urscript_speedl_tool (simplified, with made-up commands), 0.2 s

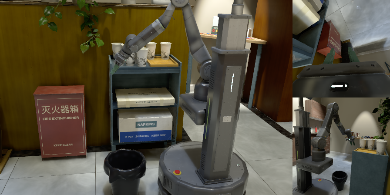R -190 446 1672, -51 85 12, -21 1 -98, 44. Base. Camera 1229, 1 35 94, 100 -3 0

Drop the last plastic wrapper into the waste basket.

speedl(in_tool([-0.085, -0.070, -0.061, 0.43, -0.08, 0.57]), a=5)
rq_move(154)
set_base([0.000, 0.000, 0.00])
